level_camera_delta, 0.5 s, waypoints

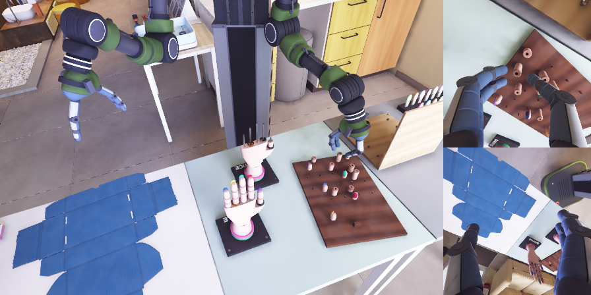R -377 439 576, 0 100 1, 57 0 82, 126, tips 0 -75 146, 12 74 147, -12 74 147. L 358 721 665, -8 99 10, 63 12 -76, 32, tips 0 25 146, 12 -24 147, -12 -24 147. Base. Camera 792, -7 71 70, 100 10 0

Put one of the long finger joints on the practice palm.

R500500500 L500533500500500500479t500488500i500510500m500510500
